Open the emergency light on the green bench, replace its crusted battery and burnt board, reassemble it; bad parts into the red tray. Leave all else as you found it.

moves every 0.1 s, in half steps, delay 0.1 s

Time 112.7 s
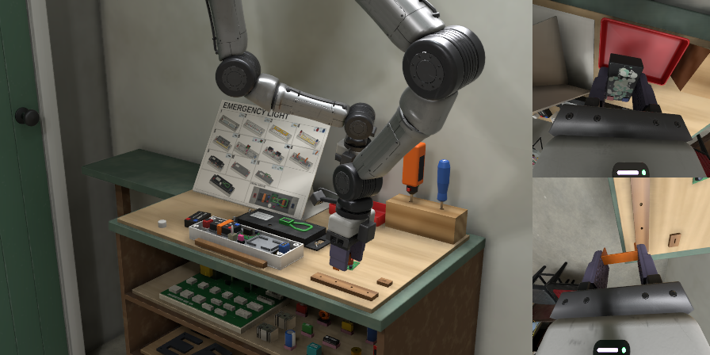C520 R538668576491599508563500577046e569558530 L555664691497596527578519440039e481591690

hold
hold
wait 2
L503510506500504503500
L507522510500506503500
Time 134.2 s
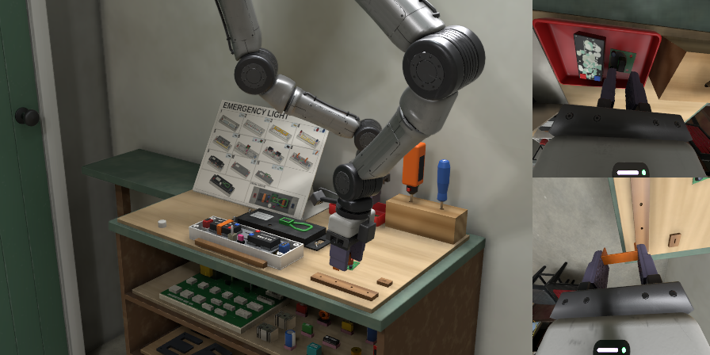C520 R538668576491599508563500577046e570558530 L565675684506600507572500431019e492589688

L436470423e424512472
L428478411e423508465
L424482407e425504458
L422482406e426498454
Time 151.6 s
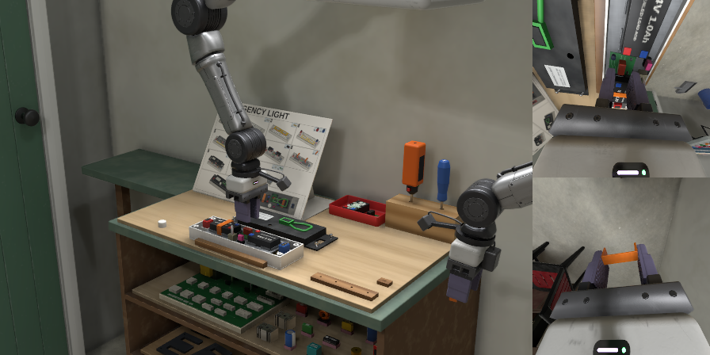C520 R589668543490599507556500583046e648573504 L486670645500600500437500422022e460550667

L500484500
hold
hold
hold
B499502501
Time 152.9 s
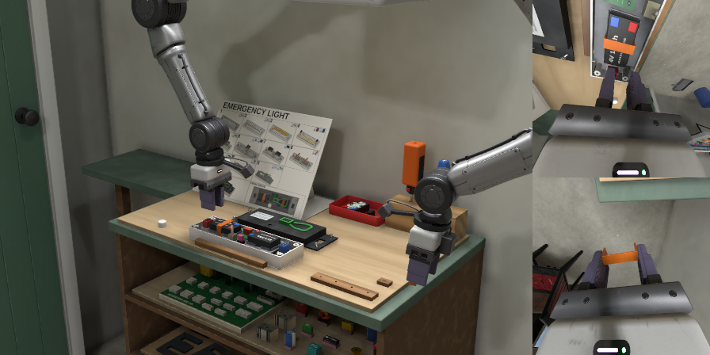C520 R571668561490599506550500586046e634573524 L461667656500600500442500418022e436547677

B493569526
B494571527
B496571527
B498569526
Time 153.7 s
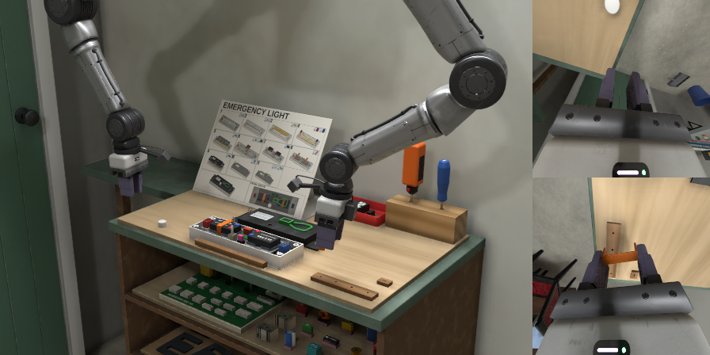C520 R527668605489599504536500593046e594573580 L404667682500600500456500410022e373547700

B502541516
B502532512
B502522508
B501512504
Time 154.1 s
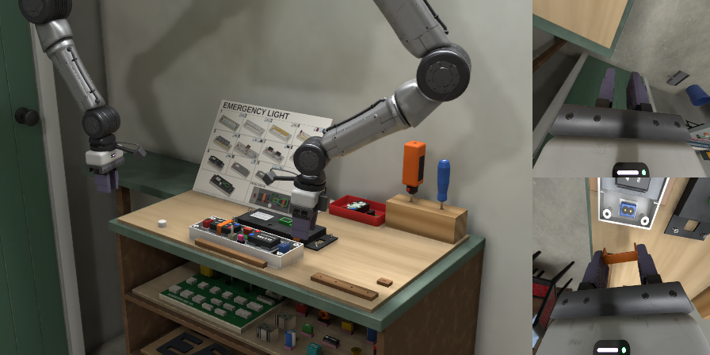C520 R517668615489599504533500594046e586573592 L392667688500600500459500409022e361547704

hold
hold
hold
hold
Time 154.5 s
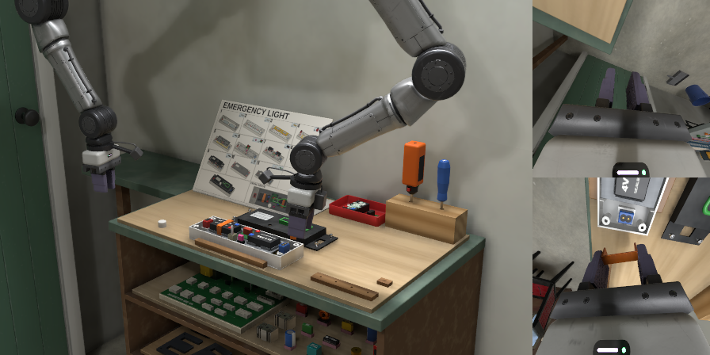C520 R517668616489599504533500594046e584573594 L391667688500600500459500409022e358547705

hold
hold
R490498510499506496500 L514498500500502500540
R477498519496514493500 L534494501500502500540
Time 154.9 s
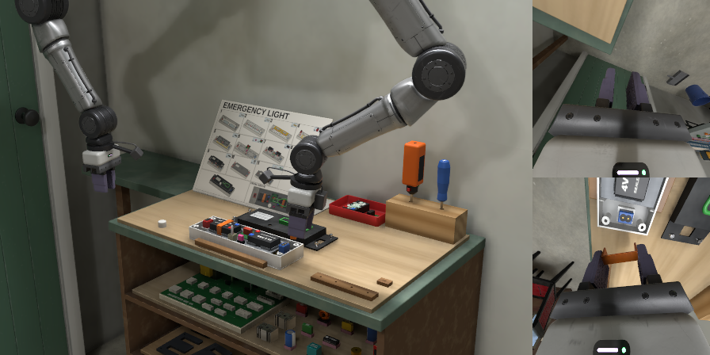C520 R516668617490599504534500594046e583573594 L391667688500600500459500409022e358547705

R455494537495524489500 L564490501500504500540
R439494549493532487500 L589488501500508500540
R430498554495536491500 L605486501500510500540
R438504550500532497500 L612484502500510500540
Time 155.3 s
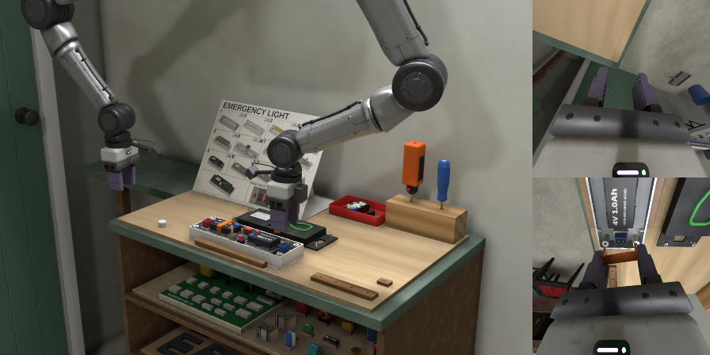C520 R504667626498600501553500585046e571581598 L408664689500600500455500411050e363552707

R455514537505524506500e459520514 L616484501500510500540
R472524520510514510500 L619484501500510500535
R490524510510506510500 L619484501500510500500
R496518501505502509500 L616484501500510500500
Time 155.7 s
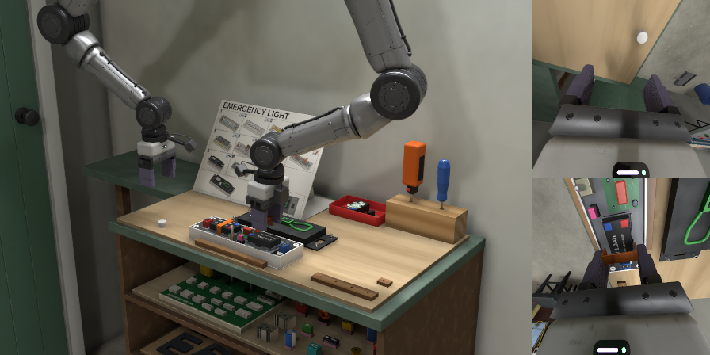C520 R498670631494600506563499578046e565584600 L430661690500600500449500414082e370559708

L616484501500510500500
R501502501501498501500 L617484502500508500500
L616484501500508500500
R500500500 L613484501500510500500
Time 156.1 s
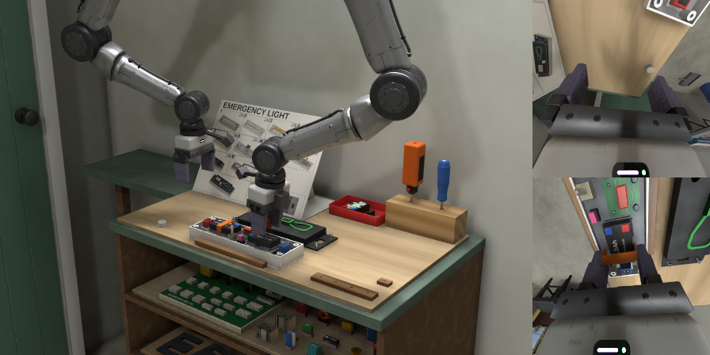C520 R497672632491599507563500578046e565584599 L454658690500600500443500418094e383570708

L609484502500510500500
L599484503500508500500
L574488502500506500500
L547494500500504500500
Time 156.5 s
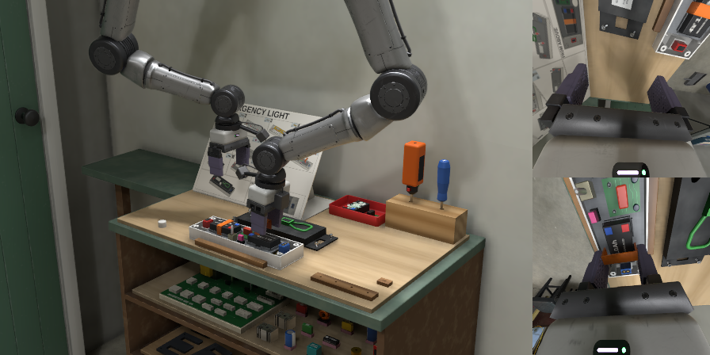C520 R497672632491599508562500578046e565584599 L477654691500600500438500422094e403579709

L521498499
hold
hold
hold
hold
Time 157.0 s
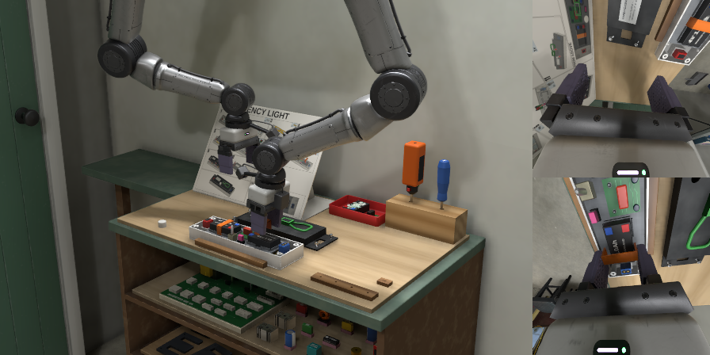C520 R497672632491599508562500578046e565584599 L480654691500600500437500422094e405580709

hold
R503500500
hold
hold
hold
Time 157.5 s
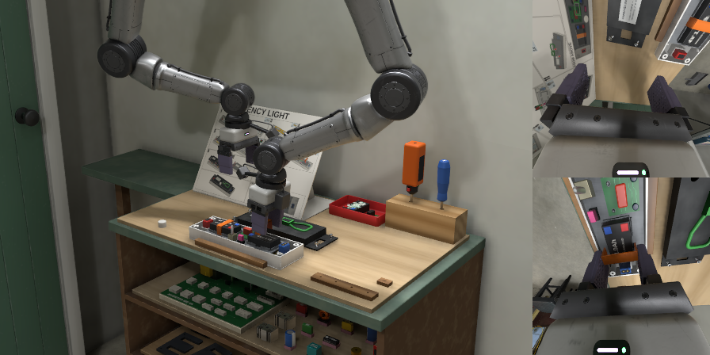C520 R498672632491599508562500578046e565584599 L480654691500600500437500422094e405580709

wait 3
R500508497504502504500 L507506493
R500514497510502510500 L516516485
R503522494509500513500 L532528467
R501526499511498514500 L544538456
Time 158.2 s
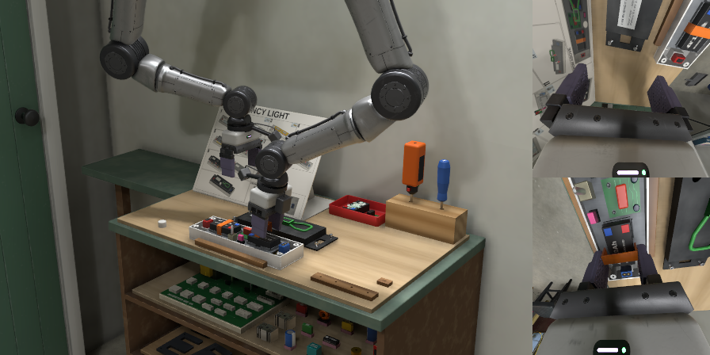C520 R498675631485598512563500578046e566583597 L483657688499600500437500422094e409583706

R500524500508500509500 L558548445
R501518499504500504500 L564556440e578528454
R501510499 L561556440
R504504499 L555550448
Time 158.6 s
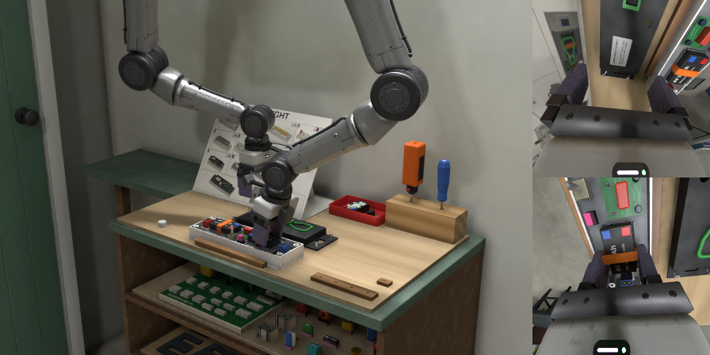C520 R498679631481597516563500578046e565584596 L494667677499600500437500422094e420587699

R501502499 L544542456
R500502497497500497500 L534534469
R500502500493500493500 L520522484
R500504500490500490500 L512514492
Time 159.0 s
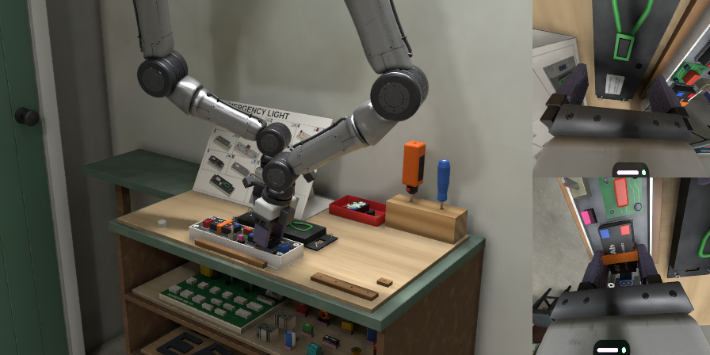C520 R498679631482597515563500578046e565584596 L503675669499600500437500422094e434590690

R499504501491500487500
R497504500491500487500
R497508500493500493500
R499514501497500497500
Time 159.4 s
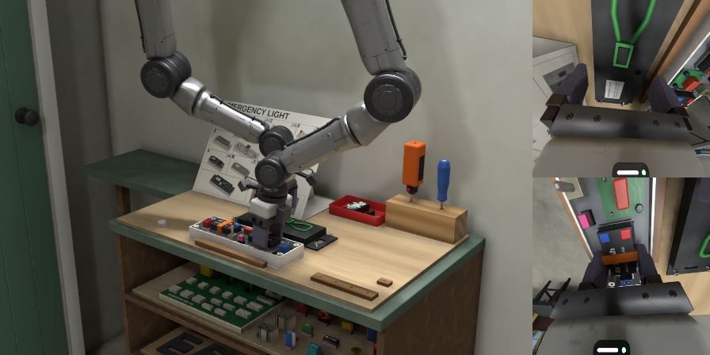C520 R498680631490599508563500578046e562585599 L504676669500600500437500422094e436590689

R500518500
R500520500
R500520500
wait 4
L496498501
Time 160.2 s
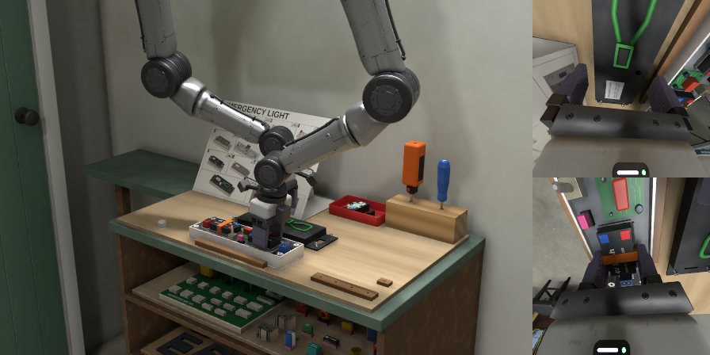C520 R498680631491599508563500578046e561585600 L504676668500600500437500422094e436590689

hold
hold
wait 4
R500516500 L503506497
R500510500 L507514493
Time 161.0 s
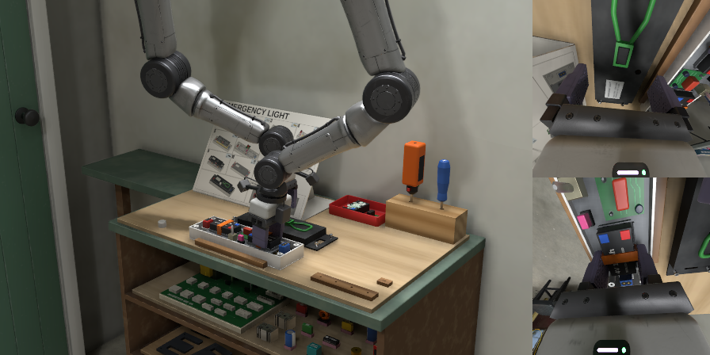C520 R498680631491599508563500578046e562585600 L504676668500600500437500422094e435590689

R500506500 L512524489
R500500500 L512530489
L507534493
L503532497
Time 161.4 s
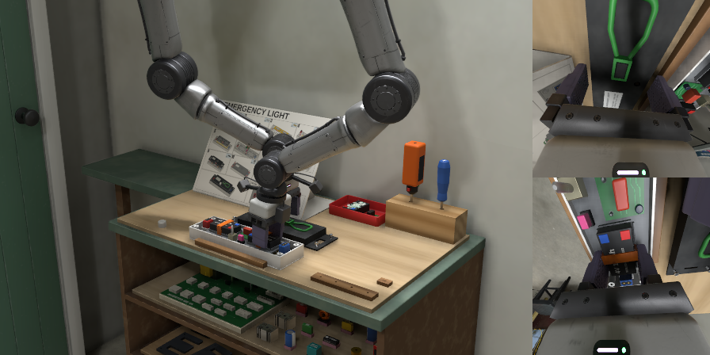C520 R498680631491599508563500578046e562586600 L506682666500600500437500422094e440591686

L500524500
L500516500
L499508501
hold
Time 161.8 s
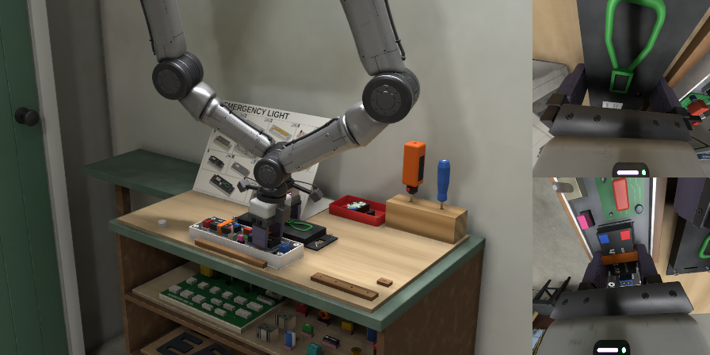C520 R498680631491599508563500578046e562585600 L506686666499600500437500422094e444590684

hold
R500500500500500500510 L500500500500500500460
R500500500500500500508 L500500500500500500460
L500500500500500500460
hold
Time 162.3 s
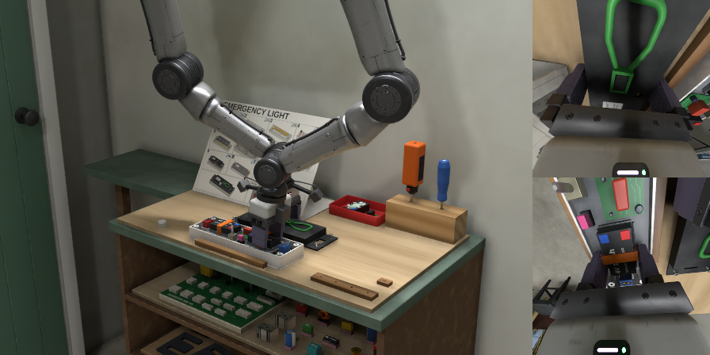C520 R498680631491599508563500578053e562585600 L506686667500600500437500422094e444590684

hold
L500502500500500500460
L500502500500500500490
L500502500500500500490
L500502500500500500490
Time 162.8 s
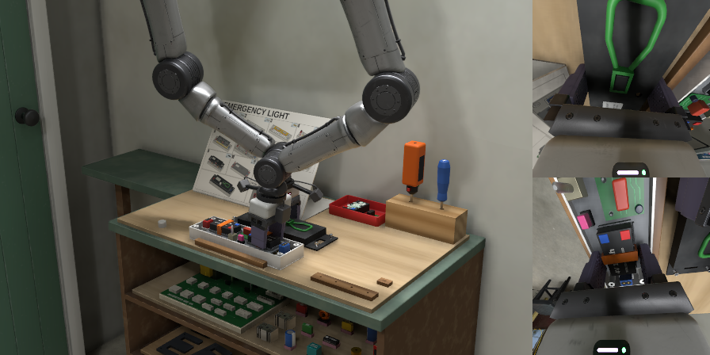C520 R498680631491599508563500578054e562585600 L506686667500600500437500422090e444590684

hold
hold
hold
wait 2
R500490500e508498506
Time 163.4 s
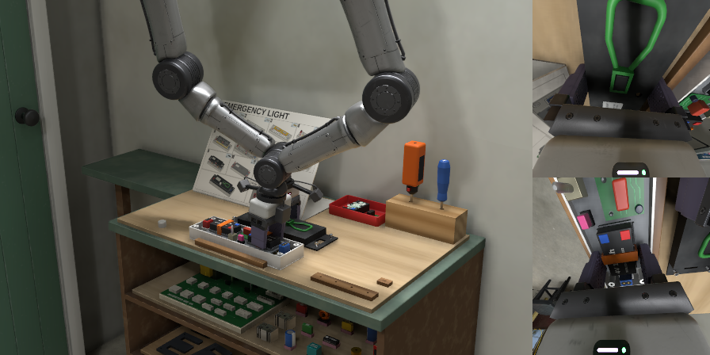C520 R498680631491599508563500578054e562585600 L506686667500600500437500422090e444590684

R499480499500502500500
R494466497500510500500
R486458494500522500460
R471460489500544500460
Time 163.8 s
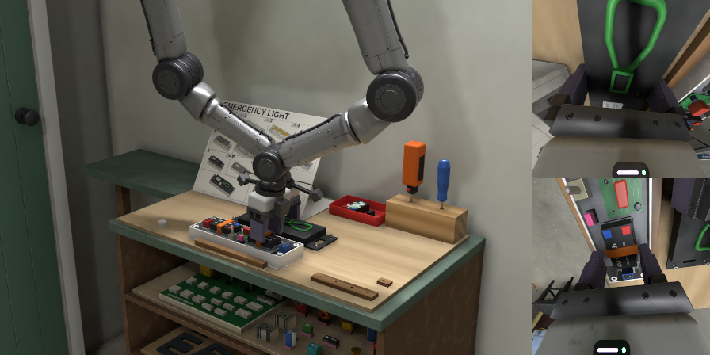C520 R497673631491599508569500573054e563585597 L506686667500600500437500422090e444590684

R458468482500562500460
R448474477501572501500
R448474477503578500460e434506438
R448474477501580499464
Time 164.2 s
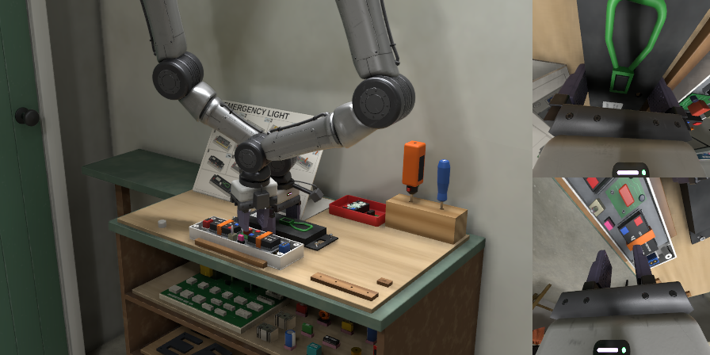C520 R488668627495599512592500538031e556586587 L506686667500600500437500422090e444590684

R448476477501580499500
R447476476500578500500
R447476476501578501500e420490449
R451476477503576500500e424488457
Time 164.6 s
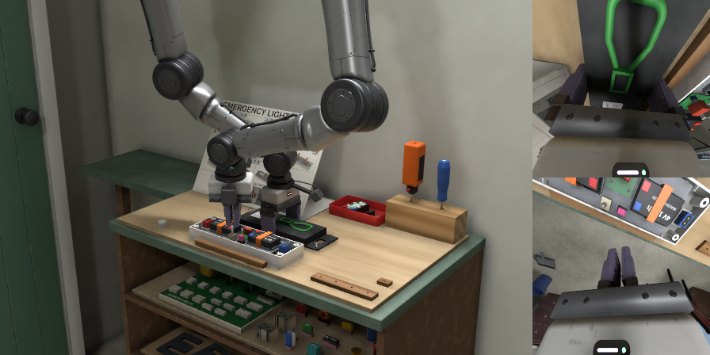C520 R478663622503599513598500482002e540585574 L506686667500600500437500422090e444590684

R454478477501570499500e428486461
R465484483500554500500
R476490489500536500500
R490496495501518499500
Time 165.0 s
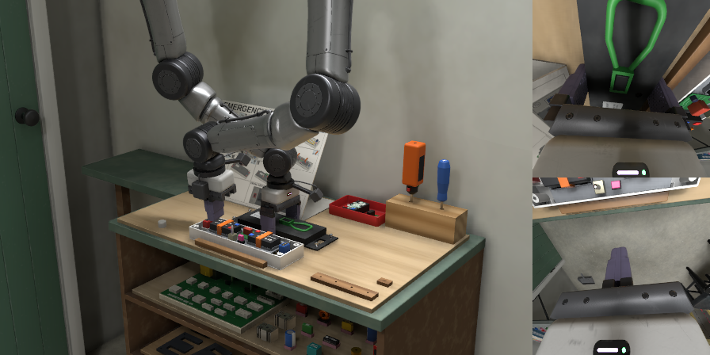C520 R469659618508599511580500441000e526583566 L506686667500600500437500422090e444590684

hold
hold
hold
hold
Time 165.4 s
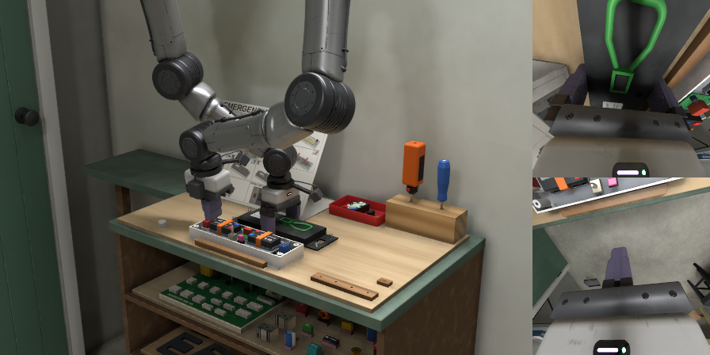C520 R468658617509599511577500437000e523582565 L506686667500600500437500422090e444590684

hold
hold
L500500500
L500498500
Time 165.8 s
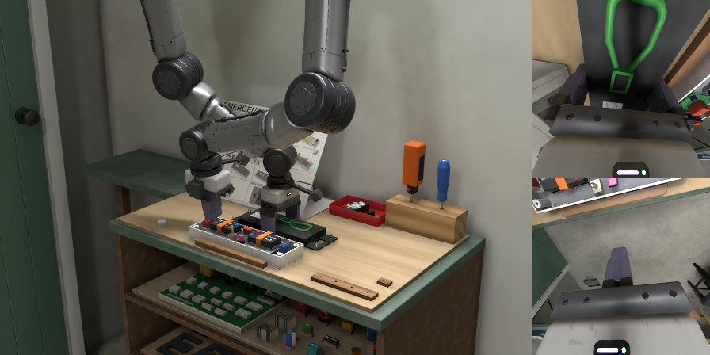C520 R468658617509599511577500437000e523582565 L506686667500600500437500422090e444590684

L500494500
L500488500
L500476500
L500464500
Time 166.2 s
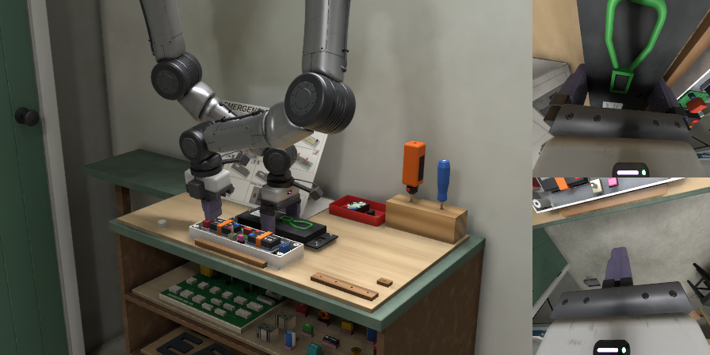C520 R468658617509599511577500437000e523582565 L506685666499600500437500422090e443591684

L500446500
L499434499
L489434488
L475442474
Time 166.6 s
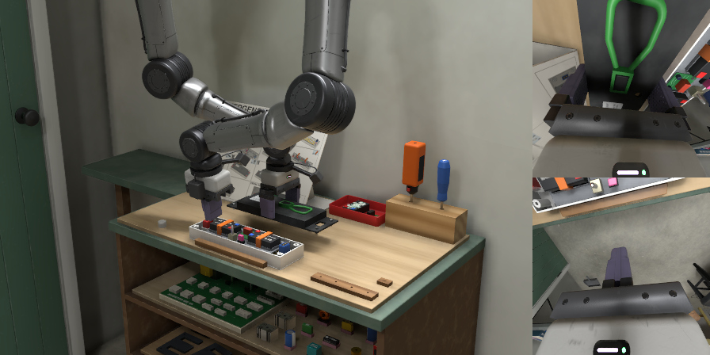C520 R468658617509599511578500437000e523582565 L506673666500600500437500422090e437591687

L456458453
L438474437500498500500
L429484427e443500474
L429490424500498500500e447498473
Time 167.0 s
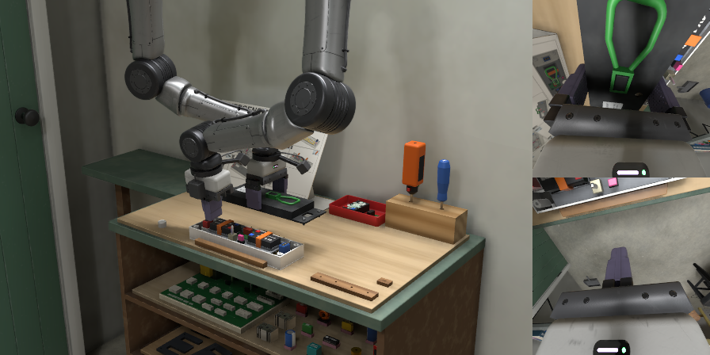C520 R468658617509599511578500437000e523582565 L494664654500600500438500422090e424591684

L440502439500498500500
L453516453
L474530472
L488536487
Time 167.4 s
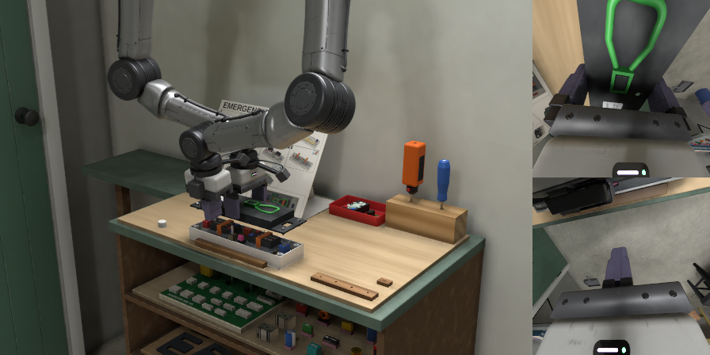C520 R468658617509599511578500437000e523582565 L484666644500600500439500421090e418591680

L500534497
L500528500
L501518501
L500510500
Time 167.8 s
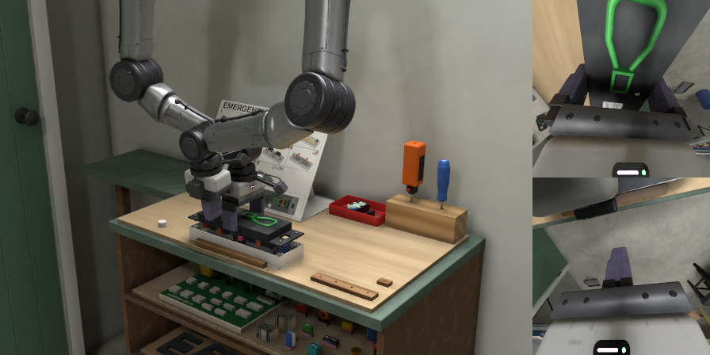C520 R468658617509599511577500437000e523582565 L484673643500600500439500421090e419591678

L500504500
hold
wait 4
L503500500
hold
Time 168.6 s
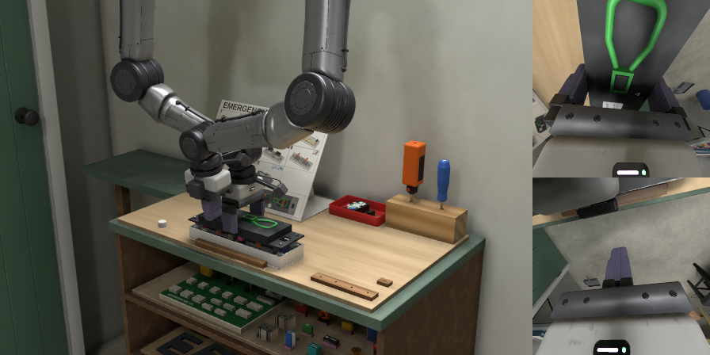C520 R468658617509599511578500437000e523582565 L484674643500600500439500421090e420591677

hold
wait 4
L497502500500502500500
L497504500
L497506500500502500500
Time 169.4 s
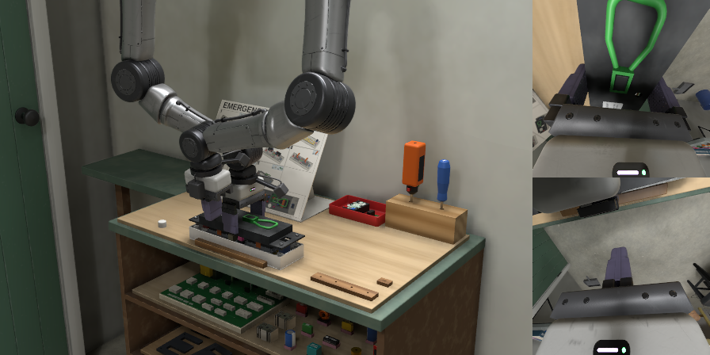C520 R468658617509599511578500437000e523582565 L484674643500600500438500421090e420591677

L500504500
L500504500
hold
L500504500
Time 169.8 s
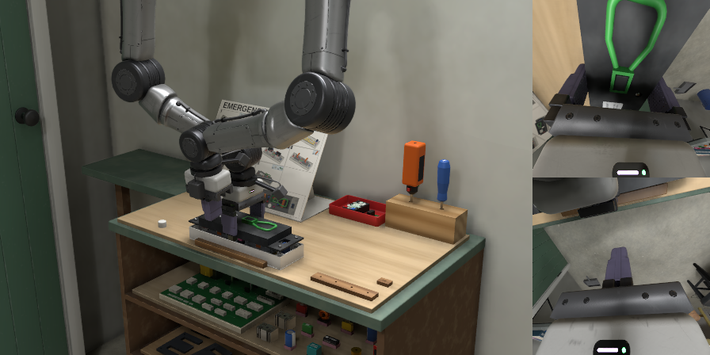C520 R468658617509599511578500437000e523582565 L484676643500600500437500422090e420591677

L500504500
L500504500
L500504500
hold
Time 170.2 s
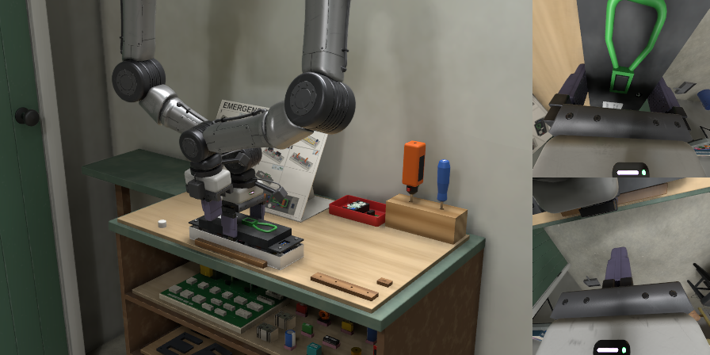C520 R468658617509599511578500437000e523582565 L484676643500600500437500422090e421591677

hold
hold
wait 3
L501508501
L501514501
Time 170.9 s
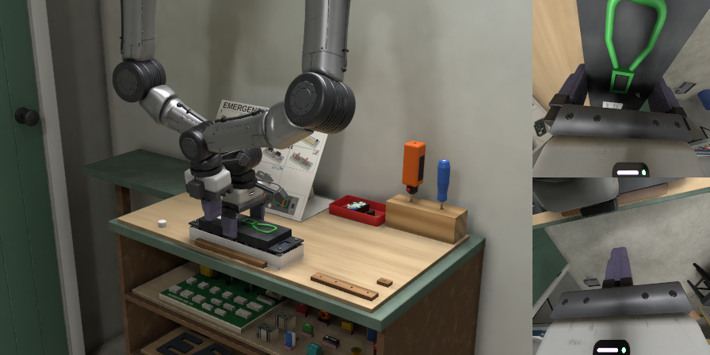C520 R468658617509599511577500437000e523582565 L484677643500600500437500422090e421591677

L501510501
hold
hold
L499504501500500500510
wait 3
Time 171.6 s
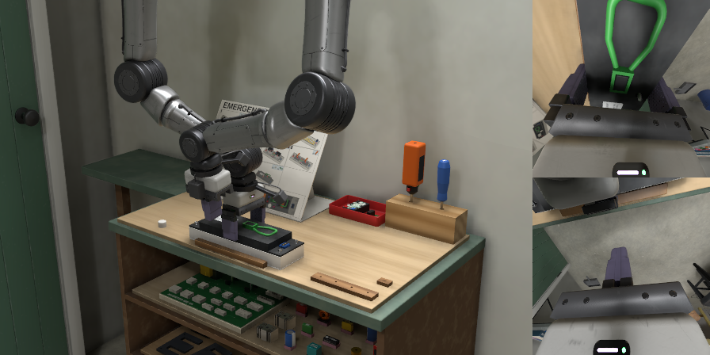C520 R468658617509599511578500437000e523582565 L484679643500600500437500422090e422591676

R500498500
L501500499
hold
hold
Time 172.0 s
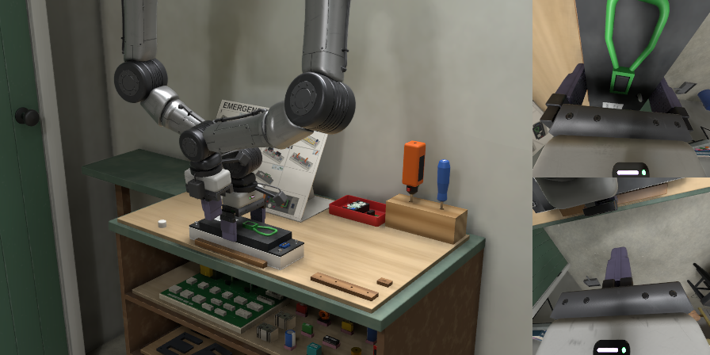C520 R468658617509599511577500437000e523582565 L484679643499600500437500422094e422591676

hold
R513498493500500500540 L500490500
R529494484500500500540 L500478500
R552490468500500500540 L499462501
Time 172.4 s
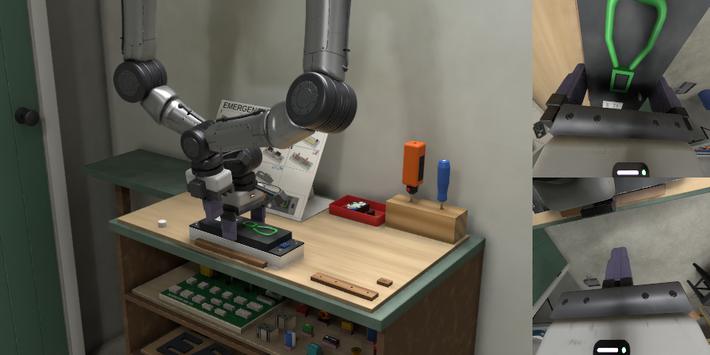C520 R470658616509599511577500437000e524582564 L484678643500600500437500422094e422591676

R572486457500500500540e571476461 L496448504
R591482453499500501540e589470460 L478444518500498500500
R599478465499500501540e595466463 L462448533500496500500
R599474492499500501540 L437458553500492500500
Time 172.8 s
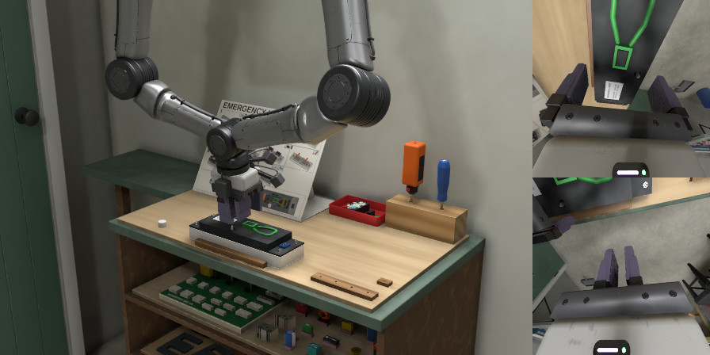C520 R489654607508599510577500437024e542575555 L480666646500600500438500421094e413589682

R597468521497500503540 L422464565500490500500
R599466553496500504535 L414468572500490500500
R597464571494500505500e574496532 L422472565500492500500e423460556
R597462579493500504500e572498542 L442480549500494500500e445466544
